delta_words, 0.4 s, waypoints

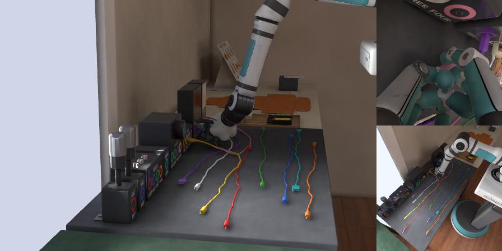R 79 504 2039, -37 66 65, 73 -23 65, 17, tips 0 13 125, 16 -6 146, 10 16 146, 15 -10 104, 22 8 80. Base. Camera 519, 0 21 98, 100 0 0

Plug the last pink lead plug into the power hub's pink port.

R right 38 up 32 near 14 tipnear 1 ccw 9 open 8t500515474i491515492m502483492r498493490l497498513
